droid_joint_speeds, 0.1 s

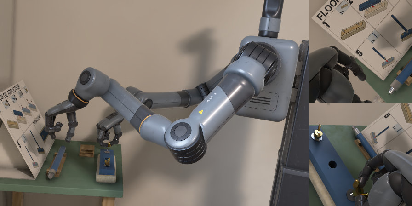R joints 35 35 -54 97 43 -53 9, 573 -21 73, 0 0 -100, 66 76 0, 3, tips 17 31 107, 25 57 109, 6 44 68, -13 42 60. L joints 24 38 -24 102 24 -76 38, 634 247 169, -1 -1 -100, -100 -7 1, 22, tips 17 -20 123, 26 -73 124, 6 -44 75, -13 -40 67. Torso joints 729. Base. Camera 93 1247 527, 23 -95 -19, -96 -26 11

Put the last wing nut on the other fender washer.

[0.01, -0.04, -0.01, -0.08, 0.00, 0.04, -0.03, 1.00, 0.000, 0.000, 0.000, 0.000, 0.000, 0.000, 0.000, 0.000, 0.000, 0.000, 0.000, 0.000, 0.00, 0.00, 0.00, 0.00, 0.00, 0.00, 0.00, 0.77, 0.000, 0.000, 0.000, 0.000, 0.000, 0.000, 0.000, 0.000, 0.000, 0.000, 0.000, 0.000, 0.000, 0.000, 0.000, 0.00]
